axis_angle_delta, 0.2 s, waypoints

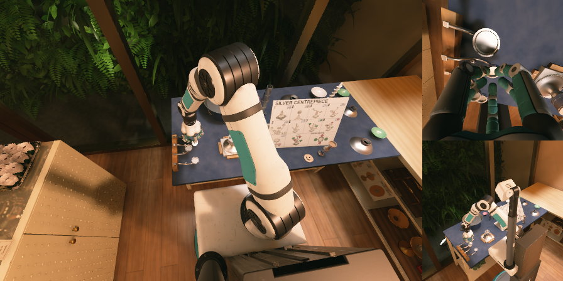R 520 209 114, 0 0 -100, -59 -80 0, 24, tips 0 -21 146, 18 -6 146, 11 16 146, -11 16 146, -18 -6 146. Base. Camera 10 179 896, 52 -8 -85, -14 -99 0

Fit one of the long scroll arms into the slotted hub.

position: -0.1 -0.1 0.0; rotation: 0.40 -0.33 -0.85 2.6; gripper: 3.5; thumb: 0.0 -0.6 0.1; index: 0.7 -0.2 0.1; middle: 0.4 0.6 0.1; ring: -0.5 0.6 0.1; little: -0.7 -0.2 0.1
base: 0.0 0.0 0.0
